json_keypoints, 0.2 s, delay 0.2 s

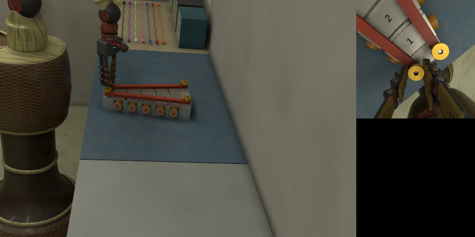R 387 -100 98, 0 0 -100, -55 -83 -1, 27. Base. Camera 657 -1738 935, 1 86 -51, 99 4 10
{"arm": {"points": [386.2, -100.5, 217.6, 399.8, -80.4, 97.7, 373.7, -119.9, 97.5]}, "base": [0.0, 0.0, 0.000]}

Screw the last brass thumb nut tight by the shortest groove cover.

{"arm": {"points": [384.8, -101.0, 217.2, 400.9, -90.4, 97.3, 369.8, -111.4, 97.1]}, "base": [-0.1, 0.2, 0.000]}
